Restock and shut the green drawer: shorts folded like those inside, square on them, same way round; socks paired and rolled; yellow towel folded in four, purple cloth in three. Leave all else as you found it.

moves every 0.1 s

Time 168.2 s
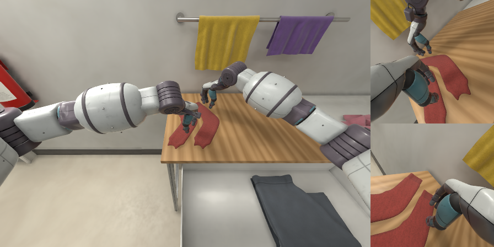C542 R534609420499600502454497589036t521530653i530586655m506586655e618574307 L505608368501600504458504410036t521470653i530414655m506414655e381562311 E500542

R491501527497497498500 L500501488495502501500
R491501524498498499500 L502501489497501501500
R490503522 L503502490
R490505520 L506504490
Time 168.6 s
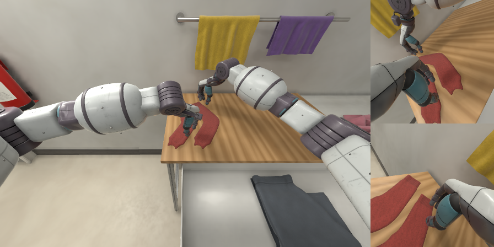C542 R530610430500600499451501587036t521530653i530586655m506586655e607572315 L506608363500600500456500410036t521470653i530414655m506414655e382562311 E500542

R489505519 L509506490
R487507517 L512508491
R486508516 L514508492
R486509514 L516509493
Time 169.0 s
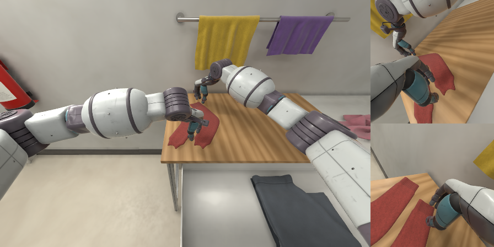C542 R525613438500600499451501587036t521530653i530586655m506586655e597572319 L511612360500600500456500410036t521470653i530414655m506414655e385565312 E500542

R485509512 L517510494
R484510509 L518511494e515505507
R485509507 L517511496
R491506504 L512507498
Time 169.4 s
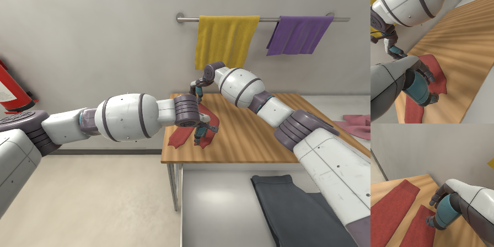C542 R518617441500600499451501587036t521530653i530586655m506586655e589572322 L518616358500600500456500410036t521470653i530414655m506414655e391567315 E500542

hold
hold
hold
hold
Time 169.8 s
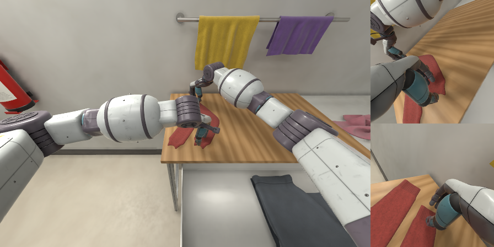C542 R518617442500600500452500587036t521530653i530586655m506586655e589573322 L519616358500600500456500410036t521470653i530414655m506414655e392568316 E500542

hold
R500501500
hold
L500499499
hold
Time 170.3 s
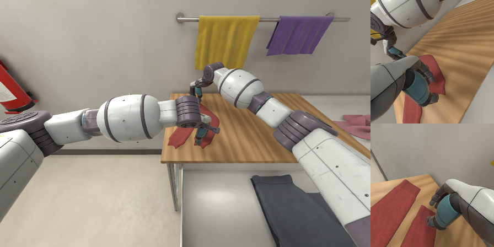C542 R518617441500600500452500587036t521530653i530586655m506586655e589573322 L519616358500600500456500410036t521470653i530414655m506414655e392568316 E500542

hold
R501506500 L501506502502500499500
R501512501499500499500 L501512502504500498500
R500514501 L501513501505500498500
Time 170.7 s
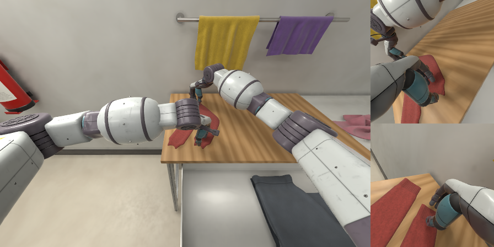C542 R518620442500600499452501587036t521530653i530586655m506586655e588574322 L519619358501600503456503410036t521470653i530414655m506414655e392570315 E500542

R499510501 L500510501505500498500
R501508500e500500501 L500508500
R501505500 L500506500
R501503500 L500504500
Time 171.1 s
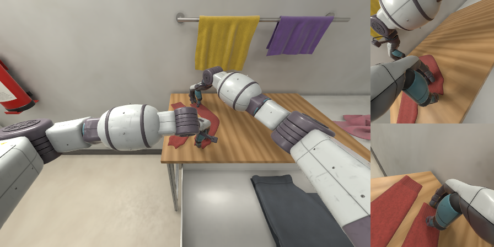C542 R518623442501600499451501587036t521530653i530586655m506586655e587574322 L519622359503600507456508410036t521470653i530414655m506414655e391573313 E500542

R500504500 L500503500
R500504500
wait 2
R501504499t500501500i500498499m500499499 L500503501t500499500i500501500m500501500
R502504498t501506499i500495499m500497499 L501503502t501494499i500504499m500502499
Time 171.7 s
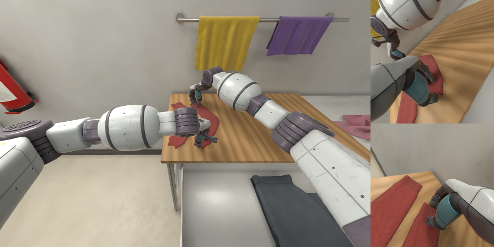C542 R518623442501600499452501587035t521531653i530586655m506586655e588574322 L519622359503600507456508410035t521470653i530414655m506414655e391573313 E500542

R502504498t501514497i500490498m500495498 L501503503t501486497i500509498m500505498
R502504498t502522495i500486497m500492498 L501503504t502481495i500511497m500506498
R501503498t503528491i500483495m500490497 L501502504t502477493i499515496m500508498
R501502498t503522492i500486495m500491497 L501500503t502478492i499515495m500509497
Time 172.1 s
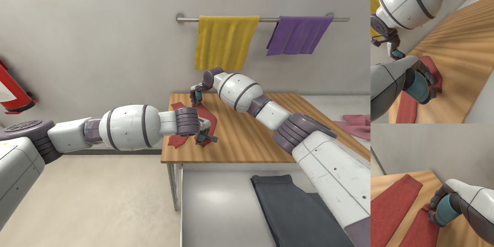C542 R519624441501600499452502588003t523551648i530571651m506577652e589575321 L520623360503600507456507410008t523452649i530426652m506420653e391574313 E500542

R500501498t502514494i500489496m500493498 L501500502t502484494i500512496m500508498
R501501498t502513495m500495499 L501500502t501489496i500509497m500506499
R501501498t502514495i499487496m500496500 L502500502t502491498i500509498m500504500
R502501498t502515495i499486496m500496500 L502500502t502490497i499511497m500504500
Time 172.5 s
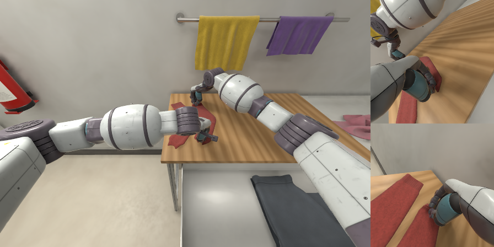C542 R519624440501600499452501587000t523553648i530572652m506571651e590575321 L520623361503600507456508410000t523443646i530431651m506429651e392574314 E500542

R502501497t502516494i499484495m501496500 L501500503t502489496i500513496m500504500
Rt502517493i500483494m501495499 L501500503t502487495i500515495m500505499
R502502498t502518493i500482494m500495499 L501500503e500497501
R502502498 L501500502e500497501
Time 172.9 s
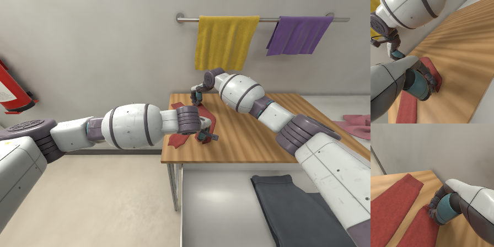C542 R520624439501600499452501587000t523553649i529571653m506569652e591576320 L521623362503600507456508410000t522442647i531431653m506434650e393573314 E500542

Rt502517493i500483494 Lt502488496m501502500e500498501
Rt502516494i500484494m501496499 L501501500t502491497i498512496
Rt501513495i500486495m501497499 Lt502493498i499511496m500501501
Rt501516494i499484494m500496499 Lt502489496i499514495m500502500
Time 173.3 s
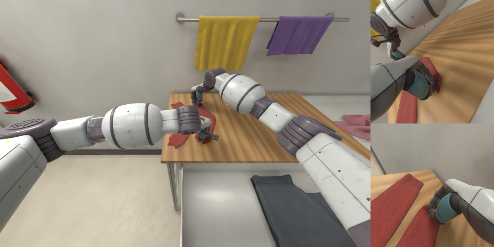C542 R520623439501600499452501587000t523553650i530571654m506567652e592576320 L521623362503600507456508410000t522443649i530431653m506434651e393573315 E500542

Rt502521491i499481493m500494498 Lt503483493i499517493m500504499
Ri499480492 Lt503482492i499518493
Rt502522490m501494497 Lt503482491i499519492m500504498
Rt502523490i499479491
Lt504482492m500503499
hold
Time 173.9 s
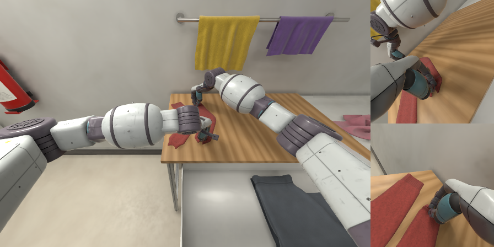C542 R520623439500600499451501587000t522553650i528571654m506566652e592576320 L521623362503600507456508410000t521441649i530431654m506437651e393573315 E500542

hold
Li499520492m500503499
R501503500m500494497 Lt504481491
Lm500504498
Li499521491
hold
Li497520491
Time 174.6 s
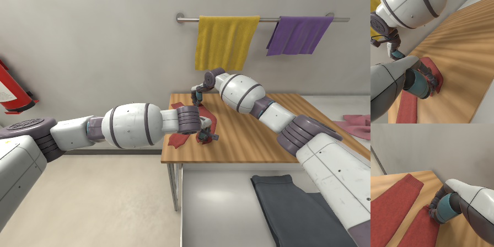C542 R520623438500600499451501587000t522553650i527571654m506566652e592576320 L521623362503600507456508410000t522441649i535434654m506438651e393573315 E500542

Lt503481491
Li495518492m501503499
Li499520491
hold
L500501501t504481491
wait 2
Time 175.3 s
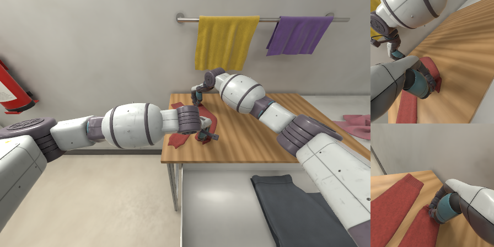C542 R520623438500600499451501587000t522553650i527571654m506566652e592576320 L521622362503600507456508410000t521441649i528431654m506439651e393573315 E500542

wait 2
R501501500 L500499501
R501498500 L500496501
R500495501 L500493500
R499492501 L500492500
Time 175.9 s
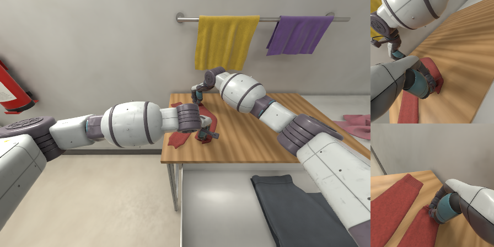C542 R520622438501600499452501587000t522553650i527571654m506566652e592575320 L521620362503600507456508410000t521441649i528431654m506439651e393572315 E500542

R499490500 L500491500
R499489500 L499490500
R499488500 L499488500
R498488500 L498487500
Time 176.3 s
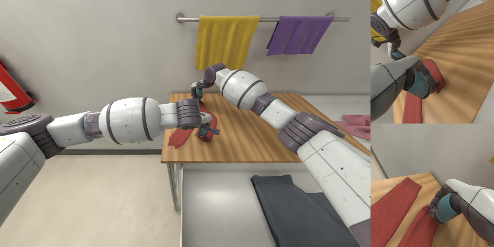C542 R520617438501600499452501587000t522553650i527571654m506566652e592573321 L520616362503600507456508410000t521441649i528431654m506439651e392570315 E500542

R498487500 L498486500e496491501
R498486500499500500500 L498487500e496491501
R499490500 L499491500e498493501
hold
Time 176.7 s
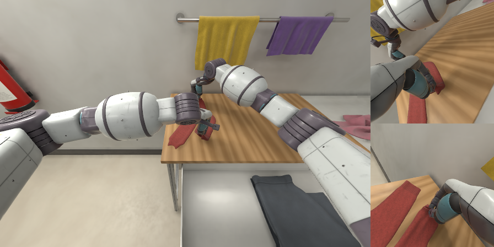C542 R519613438501600498452502587000t522553650i527571654m506566652e592571322 L520611362503600507456508410000t521441649i528431654m506439651e392567316 E500542

hold
hold
hold
hold
R499491499504500500500 L500492499
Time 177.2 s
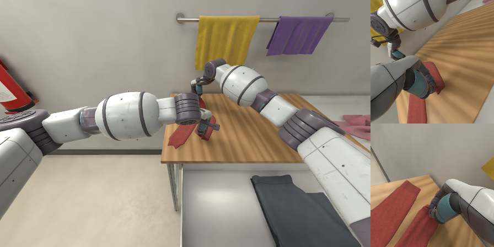C542 R519613438501600498452502587000t522553650i527571654m506566652e592571322 L520612362503600507456508410000t521441649i528431654m506439651e392567316 E500542

R499483498507500500500 L499483498
R499480496509500500500 L498479496
R499481496509500500500e516498495 L497481496
R498484498508500500500e514497495 L496483498e495489501
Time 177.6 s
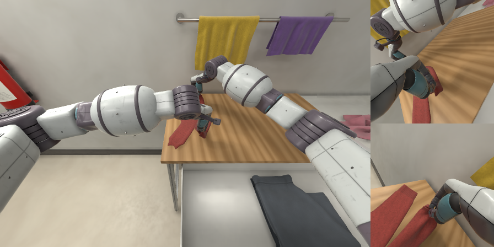C542 R519605438501599510452492587000t522553650i527571654m506566652e598571319 L519604361503600507456508410000t521441649i528431654m506439651e391564316 E500542

R498485499508500500500 L495485498e495489500
R497488498508500500500 L495486498e495491499
R497490497508500500500 L495489497e495493499
R497493498508499500500 L495492498
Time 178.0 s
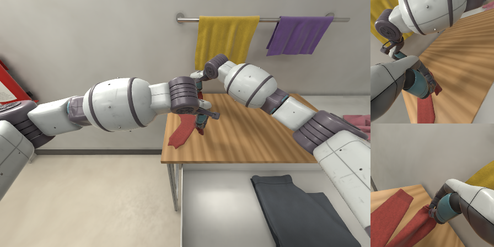C542 R518600437501598522452481586000t522553650i527571654m506566652e602571317 L517598360503600507456508410000t521441649i528431654m506439651e389560316 E500542

R497495498508499500500 L494494498
R494497499505500501500 L493496498
R492499500 L491498498
R489499500 L489499498
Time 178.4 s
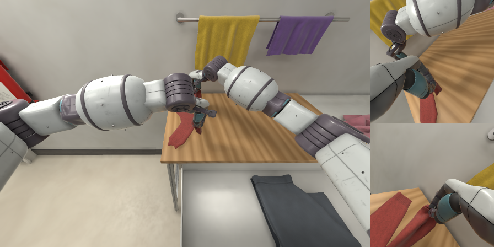C542 R516598437501596529452475584000t522553650i527571654m506566652e603572316 L514596359503600507456508410000t521441649i528431654m506439651e386559315 E500542

R487499500 L487499498
R486499500 L486500498
R486499500 L486500498
R486500500 L487500499
